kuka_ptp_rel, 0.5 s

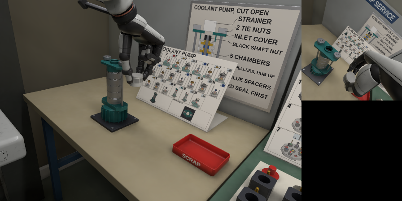R joints 41 -4 116 23 55 -83, 501 -233 243, 1 -1 -100, 99 11 1, 34, tips 21 36 177, 34 91 179, 8 92 178, -14 61 79, -31 59 72. Torso joints 437. Base. Camera 46 -711 457, 68 61 -41, 69 -72 7

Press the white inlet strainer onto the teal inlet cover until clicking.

PTP_REL {A1 -13.05, A2 -9.00, A3 -1.80, A4 -13.53, A5 1.06, A6 26.25}
GRIP(19.5)
